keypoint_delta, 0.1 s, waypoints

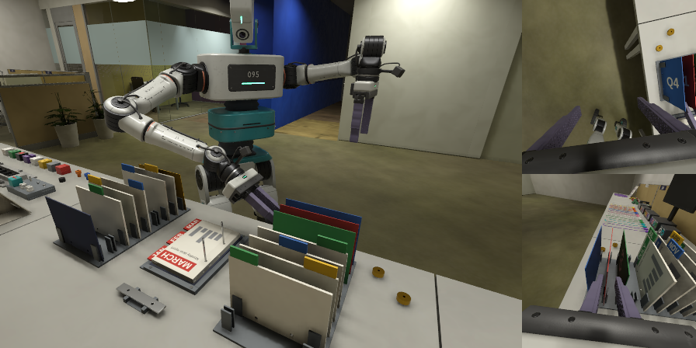R 59 399 654, 74 53 -41, -48 -1 -88, 27. L 326 211 878, 0 100 0, -53 0 -85, 128. Base. Camera 512, 0 38 93, 100 -1 0

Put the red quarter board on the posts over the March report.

R507512497500500499500500499 L500500501498499499500501498 B500500499
